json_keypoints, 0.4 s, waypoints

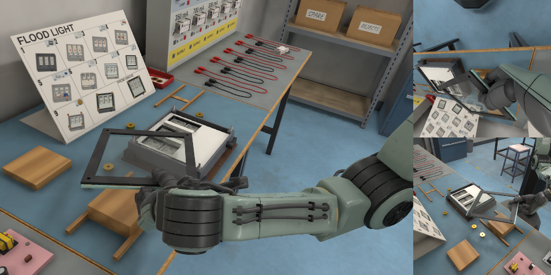R 542 314 136, 84 -54 -2, -1 2 -100, 0, tips 21 60 144, 30 77 148, 8 77 148, -13 51 67. Base. Camera 219 691 576, 42 -71 -57, -81 -58 13
{"arm": {"points": [441.1, 379.7, 138.1, 541.8, 314.1, 145.8, 541.7, 314.6, 125.8], "thumb": [21.2, 59.8, 144.1], "index": [29.7, 77.5, 148.3], "middle": [8.2, 77.3, 148.3], "ring": [-13.4, 51.3, 66.9]}, "base": [0.0, 0.0, 0.000]}

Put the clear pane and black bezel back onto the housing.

{"arm": {"points": [475.1, 343.7, 139.6, 562.3, 261.3, 149.7, 562.8, 261.8, 129.7], "thumb": [23.2, 86.8, 129.1], "index": [27.9, 60.8, 142.6], "middle": [7.2, 59.5, 140.7], "ring": [-13.4, 51.4, 66.8]}}
